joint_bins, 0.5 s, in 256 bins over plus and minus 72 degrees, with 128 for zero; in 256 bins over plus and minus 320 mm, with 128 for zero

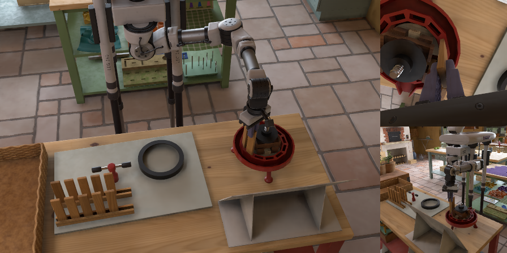R joints -84 101 86 87 80 94 -34, 675 357 215, 1 1 -100, 50 -87 0, 9. Torso joints 676. Base. Camera 1698 -50 1439, -66 11 -74, 16 99 0

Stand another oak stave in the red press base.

128 126 130 129 129 126 128 0 128 128 128 128
